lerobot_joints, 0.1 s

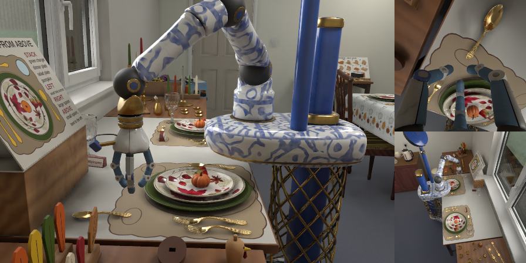R joints -68 53 -31 86 32 50 112, 419 394 101, 0 0 -100, 7 -100 0, 31, tips 0 -24 147, 20 12 146, -20 12 146. Torso joints 559. Base. Camera 266 1224 457, -1 -97 -25, -100 0 2
{"j1.pos": -67.5, "j2.pos": 53.1, "j3.pos": -30.5, "j4.pos": 85.6, "j5.pos": 31.9, "j6.pos": 50.3, "j7.pos": 112.3, "grip.pos": 22, "thumb_x.pos": 0.0, "thumb_y.pos": -23.8, "thumb_z.pos": 146.9, "index_x.pos": 20.4, "index_y.pos": 11.8, "index_z.pos": 146.4, "middle_x.pos": -20.3, "middle_y.pos": 11.7, "middle_z.pos": 146.3, "t1.pos": 559.4, "forward.pos": 0.0, "left.pos": 0.0, "turn_left.pos": 0.0}

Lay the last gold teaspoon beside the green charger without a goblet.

{"j1.pos": -61.4, "j2.pos": 56.9, "j3.pos": -29.8, "j4.pos": 78.3, "j5.pos": 31.4, "j6.pos": 52.6, "j7.pos": 108.4, "grip.pos": 22, "thumb_x.pos": 0.0, "thumb_y.pos": -23.7, "thumb_z.pos": 146.9, "index_x.pos": 21.0, "index_y.pos": 11.7, "index_z.pos": 146.4, "middle_x.pos": -20.3, "middle_y.pos": 11.6, "middle_z.pos": 146.3, "t1.pos": 559.4, "forward.pos": 0.0, "left.pos": 0.0, "turn_left.pos": 0.0}
